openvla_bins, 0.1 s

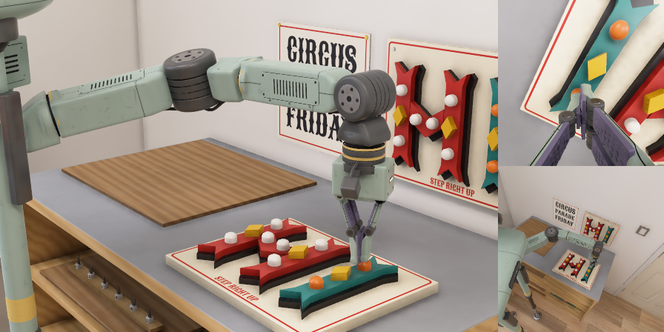R 175 131 1201, 2 95 30, -92 -9 38, 0. Base. Camera 556, -1 -95 -30

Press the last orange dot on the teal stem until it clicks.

126 121 129 128 128 128 0 128 128 128
